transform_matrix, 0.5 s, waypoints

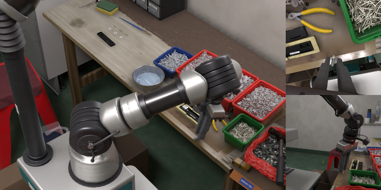R 477 23 29, -19 8 -98, -41 -91 0, 18. Camera -411 -783 1304, 45 58 -67, 78 -62 -1
matrix: 0.893 -0.409 -0.189 0.477 -0.401 -0.912 0.084 0.023 -0.207 0.001 -0.978 0.029; gripper: 0.018

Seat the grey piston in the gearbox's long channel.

matrix: 0.895 -0.404 -0.190 0.477 -0.396 -0.915 0.083 0.023 -0.207 0.001 -0.978 0.015
